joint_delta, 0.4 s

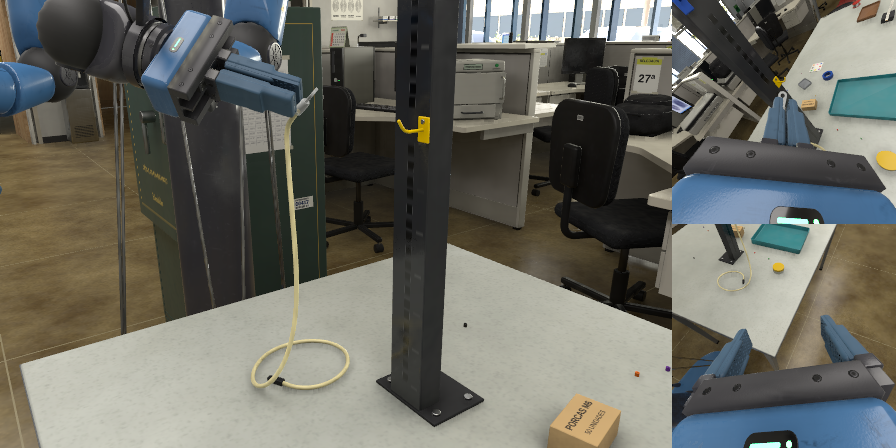R joints 15 -5 105 52 -83 96, 488 -142 229, 42 70 -58, 90 -41 16, 94. L joints -21 17 86 -76 -101 -144, 556 262 342, 21 94 -27, 67 -34 -66, 6. Torso joints 801. Base. Camera 1086 327 391, -95 -4 -32, -3 100 -2

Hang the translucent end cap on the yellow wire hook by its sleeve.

L563536476570493511494 B500500500
